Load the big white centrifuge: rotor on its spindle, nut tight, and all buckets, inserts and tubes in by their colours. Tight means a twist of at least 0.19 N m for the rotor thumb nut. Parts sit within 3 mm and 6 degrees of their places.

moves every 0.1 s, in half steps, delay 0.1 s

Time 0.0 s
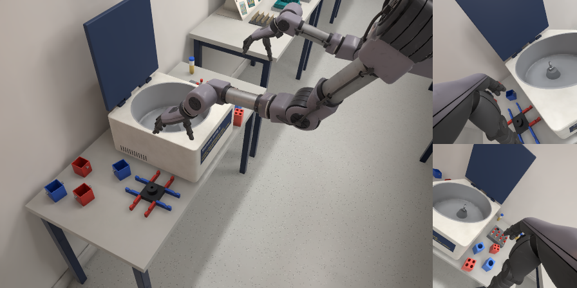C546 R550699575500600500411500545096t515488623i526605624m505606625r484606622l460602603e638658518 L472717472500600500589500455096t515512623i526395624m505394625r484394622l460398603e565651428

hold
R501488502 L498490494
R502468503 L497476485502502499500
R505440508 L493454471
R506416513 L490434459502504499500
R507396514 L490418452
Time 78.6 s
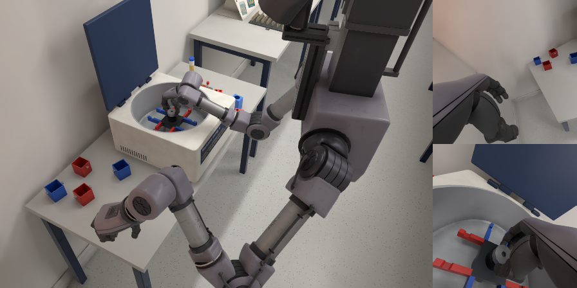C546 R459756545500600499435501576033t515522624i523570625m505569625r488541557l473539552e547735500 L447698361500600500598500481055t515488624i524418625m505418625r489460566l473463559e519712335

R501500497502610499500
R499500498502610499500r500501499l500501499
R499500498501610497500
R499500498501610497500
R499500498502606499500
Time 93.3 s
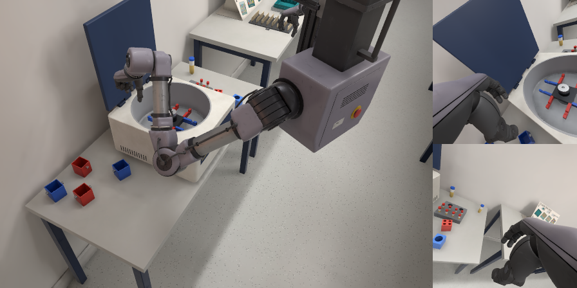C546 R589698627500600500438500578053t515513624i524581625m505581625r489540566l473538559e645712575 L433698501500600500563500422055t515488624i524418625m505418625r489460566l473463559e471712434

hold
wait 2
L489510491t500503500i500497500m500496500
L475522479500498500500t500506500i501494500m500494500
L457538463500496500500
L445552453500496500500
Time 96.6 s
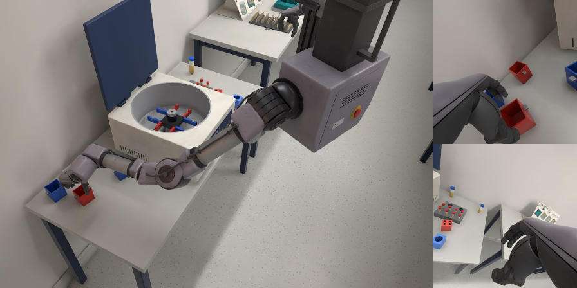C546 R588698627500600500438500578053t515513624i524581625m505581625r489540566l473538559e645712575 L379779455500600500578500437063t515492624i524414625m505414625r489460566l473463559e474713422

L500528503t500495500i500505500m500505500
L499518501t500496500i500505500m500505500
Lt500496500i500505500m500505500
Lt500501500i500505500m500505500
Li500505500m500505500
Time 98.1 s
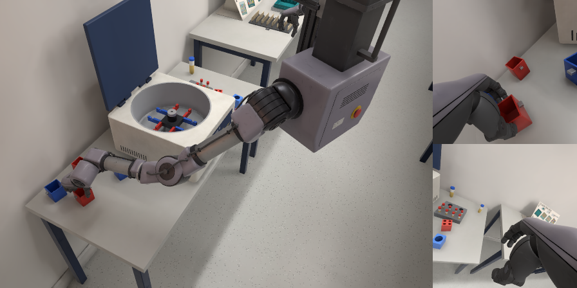C546 R589698627500600500438500578053t515513624i524581625m505581625r489540566l473538559e645712575 L379784456500600500578501437045t515485625i523426625m505425625r489460561l473462556e474714426

L501490499
L501474499t502481497r500499497l500499498
L504450504500506500500
L512426516500514500500
L527410529500520500500r500499499l500499498
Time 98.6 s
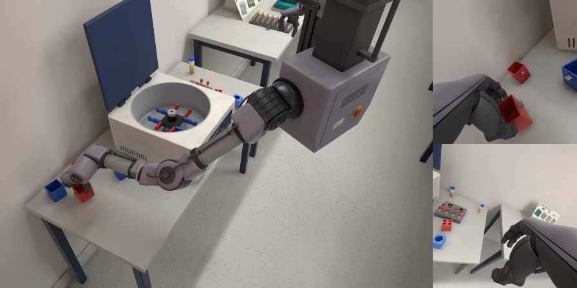C546 R589698627500600500438500578053t515513624i524581625m505581625r489540566l473538559e645712575 L380776456499600500575501434045t515485625i523426625m505425625r488459557l473462553e475714421

L544404544500526500500
L558404556501532499500
L563410562500536497500r500499499l500499499
L569414567500538497500
L570420572501538499500
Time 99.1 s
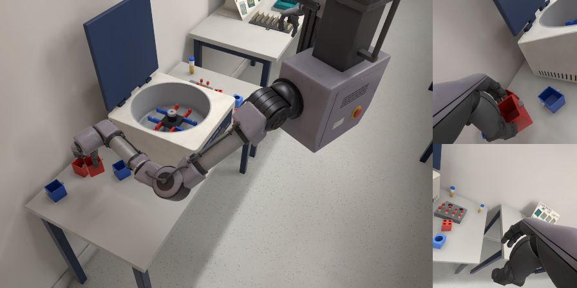C546 R589698626500600500438500578053t515513624i524581625m505581625r489540566l473538559e645712576 L394751470499600499554500416045t515485625i523426625m505425625r488458556l472460551e475706406

L575424575501540499500
L577430576501542499500
L577436579501542499500
L579442582501542499500
L585448585501542499500
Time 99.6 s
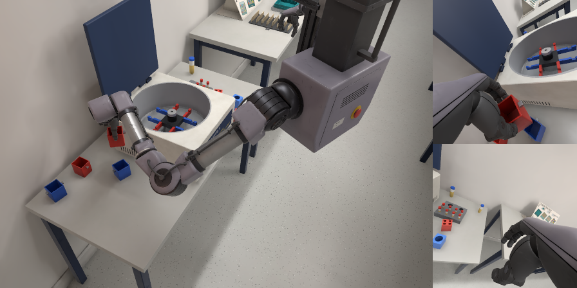C546 R589698626501600500438500578053t515513624i524581625m505581625r489540566l473538559e645712575 L415732490499600500519500402045t515485625i523426625m505425625r488457556l472460551e472705409

L585458585500540497500
L589472589500540497500
L589490592501540499500
L585518588501538499500
L578550578500536500500
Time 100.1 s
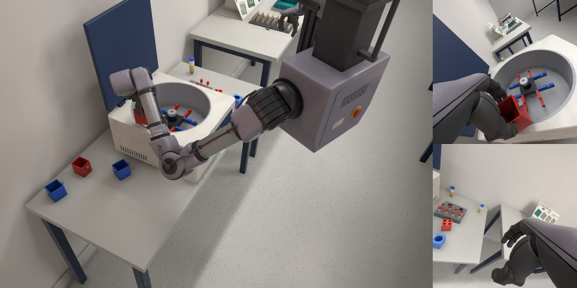C546 R589698627501600501438500578053t515513624i524581625m505581625r489540566l473538559e645712575 L438725514500600501481501402045t515485625i523426625m505425625r488457556l472460551e476718435

L559574557499530499500
L538594538499526499500
L518586519500520500500
L507564507500514500500
L501540501
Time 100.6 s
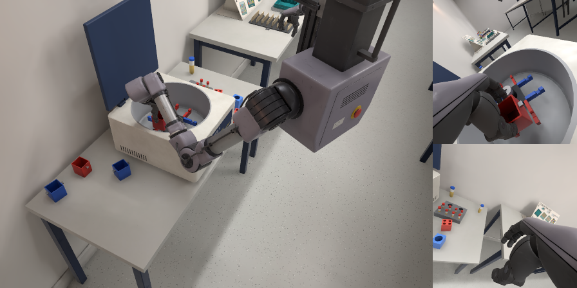C546 R589698627501600500438500578053t515513624i524581625m505581625r489540566l473538559e645712575 L450746526500600500458500409045t515485625i523426625m505425625r488457556l472460551e490729454

L500516500
hold
L499498499501500501500
hold
L500500500
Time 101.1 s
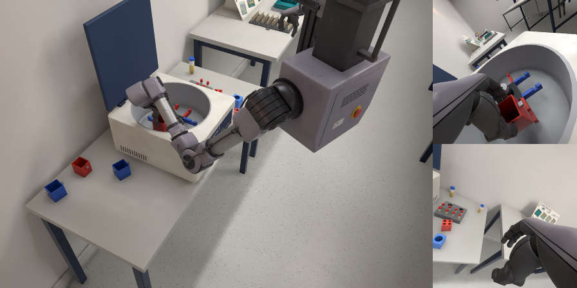C546 R589698627501600500438500578053t515513624i524581625m505581625r489540566l473538559e645712575 L450750525500600500456500410045t515485625i523426625m505425625r488457556l472460551e492730454

hold
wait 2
L501502504500500503500
L501506507498500504500
L500508506
L500508503
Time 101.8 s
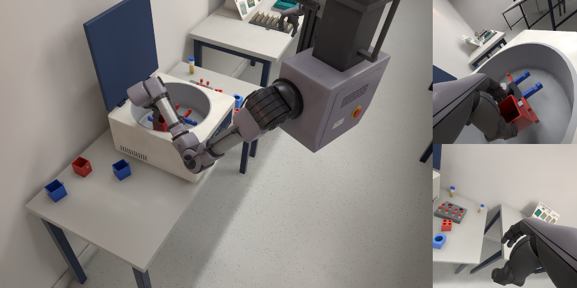C546 R589698627501600500438500578053t515513624i524581625m505581625r489540566l473538559e645712575 L450751526498600500456499410045t515485625i523426625m505425625r488457556l472460551e493731455

L500508500
L500508500
L500504500
hold
hold
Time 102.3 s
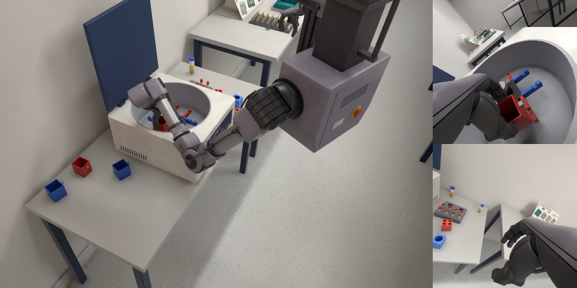C546 R589698627501600500438500578053t515513624i524581625m505581625r489540566l473538559e645712575 L450753527498600500456499410045t515485625i523426625m505425625r488457556l472460551e493731455

L500512500501502501500
L500526497
L501534499501500501500
L500534500
L500532500
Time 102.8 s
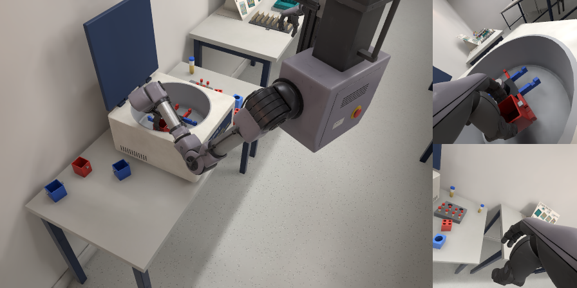C546 R589698626501600500438500578053t515513624i524581625m505581625r489540566l473538559e645712575 L450758526497600501456499410045t515485625i523426625m505425625r488457556l472460551e495732454

L500528500
L500522500
L500514500
L499508501
L500506500
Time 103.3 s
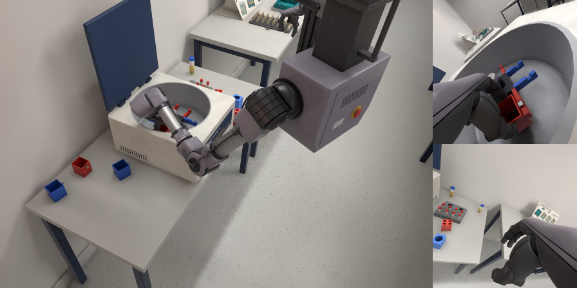C546 R589698627501600500438500578053t515513624i524581625m505581625r489540566l473538559e645712575 L450765526497600501456499410045t515485625i523426625m505425625r488457556l472460551e497734454

L500502500
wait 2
Lt501490499i500504500m500504499
Lt500499500i500501500m500501500
Lt500501500i500499500m500499500
L500496500
L500482500t500501500i500499500m500499500
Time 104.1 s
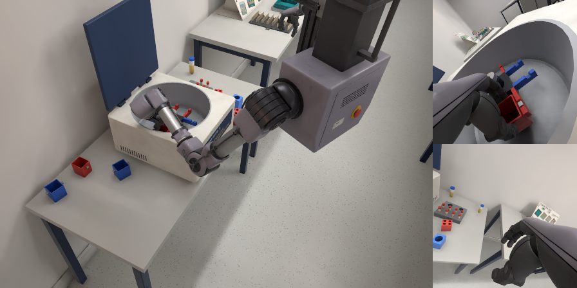C546 R589698627501600500438500578053t515513624i524581625m505581625r489540566l473538559e645712575 L450765526497600501456499410048t515487625i523424625m505424626r488457556l472460551e497734454

L500462500i500499500m500499500
L499434501t500504500i500495500m500495500
L496412498500498500500t500506500i501492500m500491500r500502505l500501504
L482404484500488500500t500504500r500501505l501503505
L463406466499474499500t500501500r500500506l501502506
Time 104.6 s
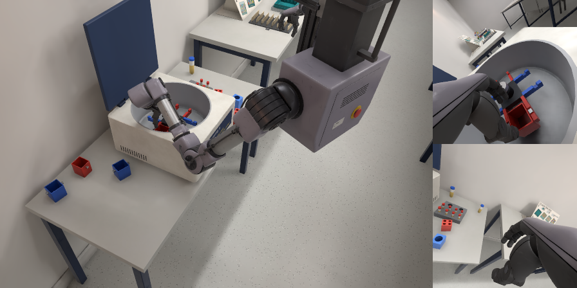C546 R589698627500600500438500578053t515513624i524581625m505581625r489540566l473538559e645712575 L450749526496600501458500409059t515492625i524418625m505417626r488459558l472461552e493731454

L442426447500464497500i500498500m500499500r500501506l500501505
L426444432500458497500
L418468421500452497500l500500502
L416490422501450499500r500500501l500500501
L418516424501448499500r500500501l500500501
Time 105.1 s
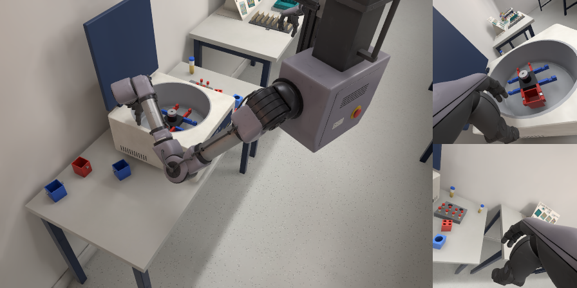C546 R588698626500600500438500578053t515513624i524581625m505581625r489540566l473538559e645712575 L429733507498600500499500400062t515492625i524415625m505415626r489460565l473462559e477719429

L420542427501446499500
L431568435500448500500
L444588446500448500500
L459606462500450500500
L473614474500454500500
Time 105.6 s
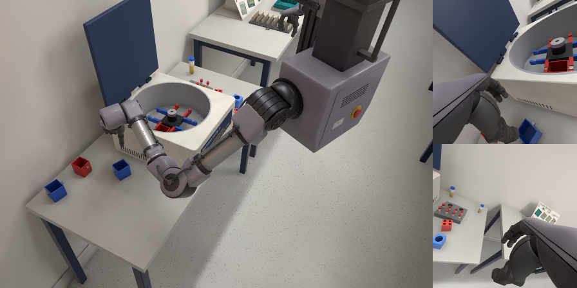C546 R589698626500600500438500578053t515513624i524581625m505581625r489540566l473538559e645712575 L412752491500600500546500411062t515492625i524415625m505415626r489460566l473462559e481718415

L484612485500460500500
L495600494499470501500
L499578499499482501500
L503554500499492501500
L500528500
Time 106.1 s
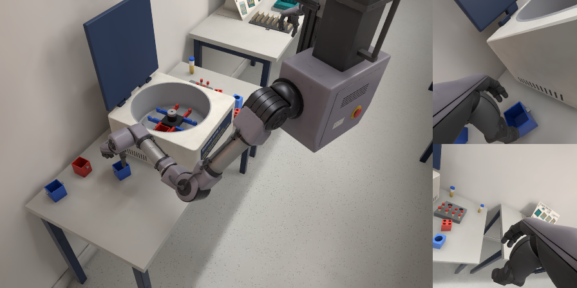C546 R589698627501600500438500578053t515513624i524581625m505581625r489540566l473538559e645712575 L409774489501600500566500425062t515492625i524415625m505415626r489460566l473462559e489728421

hold
hold
L501500501
hold
hold
L500500500500498500500
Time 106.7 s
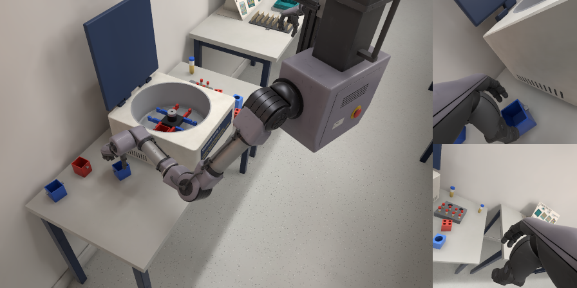C546 R589698627501600500438500578053t515513624i524581625m505581625r489540566l473538559e645712575 L409776489500600500567500425062t515492625i524415625m505415626r489460566l473462559e490729422

hold
hold
L500516500t500499500i500501500m500502500
L500530500500502500500t500496500i500505500m500505500
L503534500
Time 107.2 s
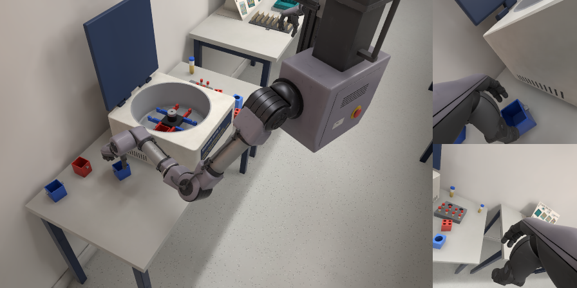C546 R589698627500600500438500578053t515513624i524581625m505581625r489540566l473538559e645712575 L409778489500600500567500426061t515492625i524415625m505415626r489460566l473462559e491729423

L500528500t500496500i500505500m500505500
L499518499t500496500i500505500m500506500
Lt500496500i500505500m500506500
Lt500496500i500505500m500506500
Lt500501500i500505500m500501500
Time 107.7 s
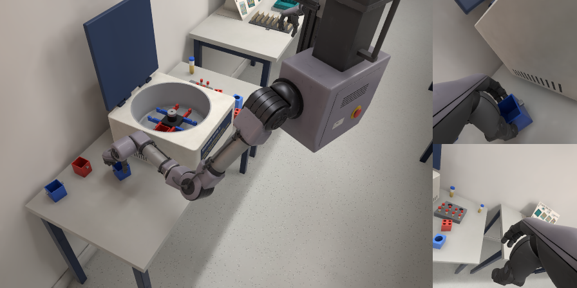C546 R589698627500600500438500578053t515513624i524581625m505581625r489540566l473538559e645712575 L409784489500600500567500425048t515486625i523423626m505423626r489460566l473462559e492731425

Lt500494499i500502499m500503498r500500499
Lt501487498i500504499m500506498r500500497l500500498
L500498500t501480497i500506499m500508498
L500482500t501482497i499508499m500508498r500500497l500500497
L500464500t501482497i499510498m500510497r500500497
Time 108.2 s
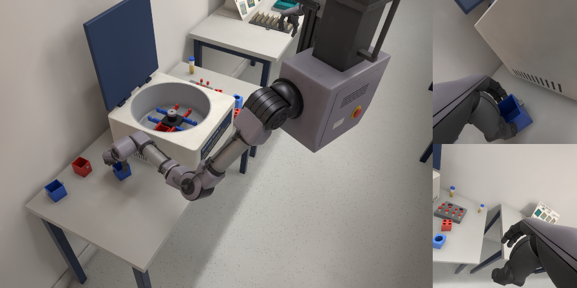C546 R589698627501600500438500578053t515513624i524581625m505581625r489540566l473538559e645712575 L410782489500600500567499425045t515484624i523424625m505424625r489460563l473462557e492730424

L499442501m500511497l500500498
L500420500r500500497l500500498
L500400500
L500388500i499509499m500510498r500499497l500500498
L507382502500496500500
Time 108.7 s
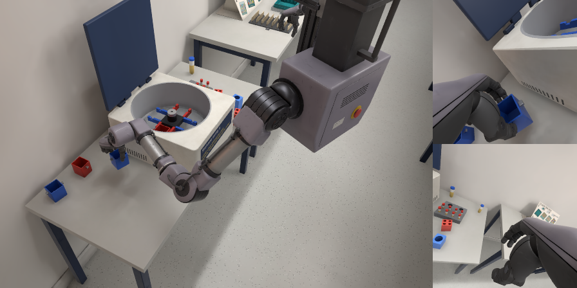C546 R589698627500600500438500578053t515513624i524581625m505581625r489540566l473538559e645712576 L410763489500600500567500425045t515485624i523425625m505425625r489460559l473462555e487726418

L518384505500494500500r500499498l500499498
L538392514501492499500
L553404527501488499500r500499498l500499498
L563420550500488500500
L564440574500488500500
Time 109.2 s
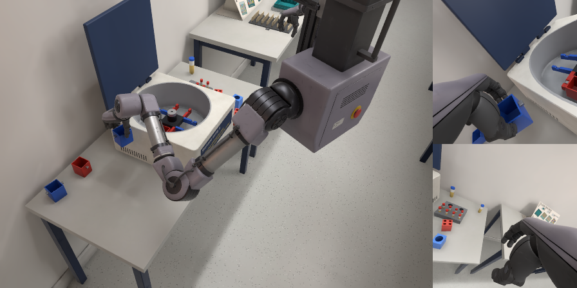C546 R588698626500600500438500578053t515513624i524581625m505581625r489540566l473538559e645712575 L421732495499600500573501432045t515485624i523425625m505425626r488458556l473461552e482721419

L556460595501486499500r500499500l500499499
L549476608500486497500
L541492617499486499500
L534504619497486500500
L530516620497486500500
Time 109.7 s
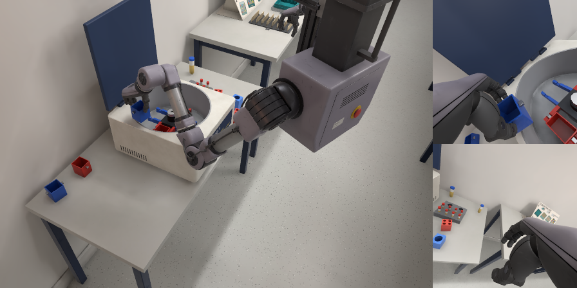C546 R589698627501600501438500578053t515513624i524581625m505581625r489540566l473538559e645712575 L432726520500600501581500441045t515485624i523425625m505425626r488457556l472460551e494731459

L526528618499488501500
L523542615500488500500
L519554603500488500500
L517568583500490503500
L516576561500492503500
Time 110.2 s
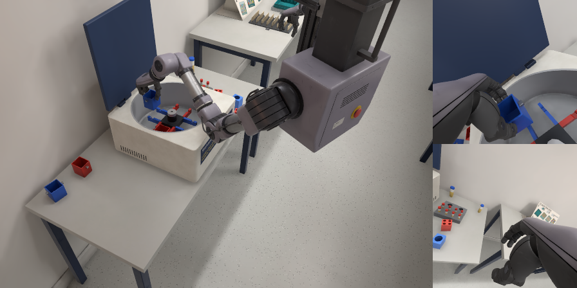C546 R589698627501600501438500578053t515513624i524581625m505581625r489540566l473538559e645712575 L438736549501600500588499452045t515485624i523425625m505425626r488457556l472460551e511725488

L513568534500496500500
L505550514500498500500
L501526504
hold
L500502500
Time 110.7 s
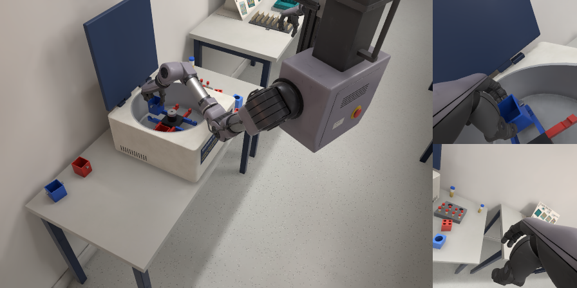C546 R589698626501600500438500578053t515513624i524581625m505581625r489540566l473538559e645712575 L440750555500600499589500455045t515485624i523425625m505425626r488457556l472460551e517726490

hold
hold
hold
L499502499
L497504497
L497504497499500501500
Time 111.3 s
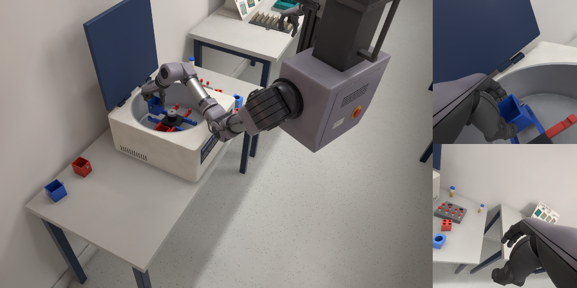C546 R589698627501600500438500578053t515513624i524581625m505581625r489540566l473538559e645712575 L440750555500600500589500455045t515485624i523425625m505425626r488457556l472460551e517726490

L497504497
L499508499
L500510500
L500508500
L500508500
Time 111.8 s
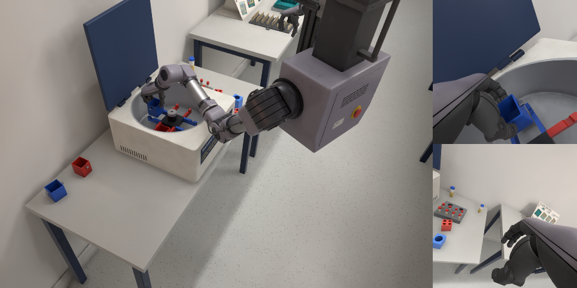C546 R589698626501600500438500578053t515513624i524581625m505581625r489540566l473538559e645712575 L440752554499600499589500455045t515485624i523425625m505425626r488457556l472460551e517727489

hold
hold
L500498500
hold
L500502500t503482497l500499500
L500512500500498500500
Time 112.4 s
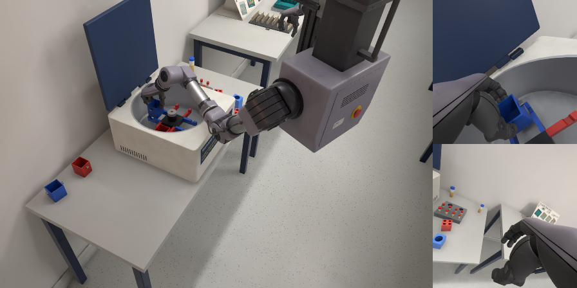C546 R589698627501600500438500578053t515513624i524581625m505581625r489540566l473538559e645712575 L440753554499600499589500455045t515485624i523425625m505425626r488457556l472460551e517727489

L500524500
L500530500
L500534500
L500532500t500481497
L500528500
